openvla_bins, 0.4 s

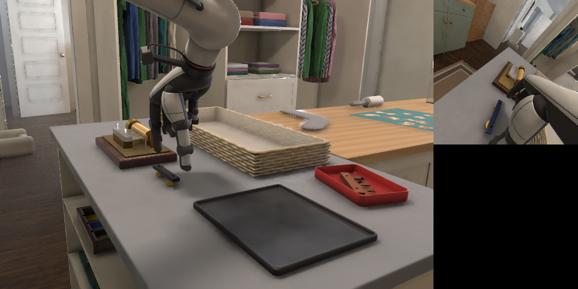R -98 16 790, -1 97 26, -51 -23 83, 81, tips 21 -3 177, 21 136 178, 9 62 106, -14 57 94, -30 55 85. Camera 287, 2 -97 -26

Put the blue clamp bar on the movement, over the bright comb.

122 137 129 128 125 127 152 128 128 128 128 128 128 128 128 128 128 128 128 128 128 128
